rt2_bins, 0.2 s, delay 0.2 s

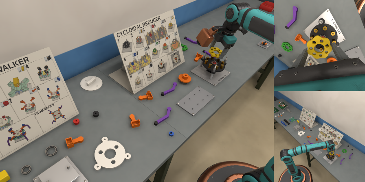R 628 -59 140, 15 -1 -99, -98 8 -15, 77. Base. Camera -38 772 741, 63 -36 -69, -43 -90 7

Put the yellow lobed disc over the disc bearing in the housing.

0 128 128 124 128 128 128 99 128 128 128
